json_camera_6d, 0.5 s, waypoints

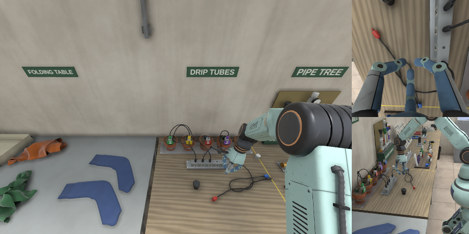R 283 285 704, -17 85 50, 59 -32 74, 21, tips 0 -19 146, 16 9 147, -16 9 146. Base. Camera 1550, 0 -82 -58
{"arm": {"position": [0.283, 0.285, 0.704], "rotation": [-0.789, -0.425, 0.444, 0.589, -0.318, 0.743], "gripper": 0.021, "thumb": [0.000, -0.019, 0.146], "index": [0.016, 0.009, 0.147], "middle": [-0.016, 0.009, 0.146]}, "base": [0.000, 0.000, 0.000]}

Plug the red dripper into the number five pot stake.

{"arm": {"position": [0.245, 0.355, 0.643], "rotation": [-0.496, -0.509, 0.704, 0.696, 0.252, 0.672], "gripper": 0.020, "thumb": [0.000, -0.019, 0.146], "index": [0.016, 0.009, 0.147], "middle": [-0.016, 0.009, 0.147]}, "base": [0.000, 0.000, 0.000]}
